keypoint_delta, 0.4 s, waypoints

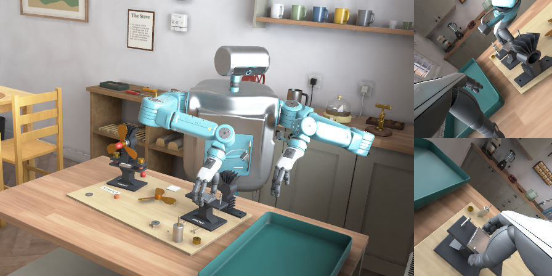R 43 619 1350, 0 100 0, -60 0 -80, 49, tips 15 13 125, 21 78 126, 4 78 126. L 295 576 1394, 0 100 0, 51 0 86, 96, tips 15 12 123, 21 -106 124, 4 -106 125. Base. Camera 707, 2 29 96, 100 -7 0

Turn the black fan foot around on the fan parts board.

R501496501487501485510500513t503534492i499478495m500487496 L500500500500500499499500500 B500499500
